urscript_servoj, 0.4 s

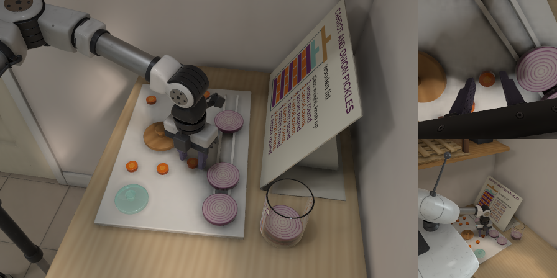R joints -87 99 99 107 84 79 -86, 640 274 32, 0 0 -100, 92 -38 0, 42. Torso joints 606. Base. Camera 765 -260 717, -11 66 -75, 99 15 -1
servoj([-1.5208, 1.7341, 1.7210, 1.8717, 1.4607, 1.3778, -1.5077])
rq_move(157)
set_torso([0.606])
set_base([0.000, 0.000, 0.0000])

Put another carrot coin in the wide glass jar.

servoj([-1.5195, 1.7272, 1.7311, 1.8722, 1.4710, 1.3695, -1.5098])
rq_move(212)
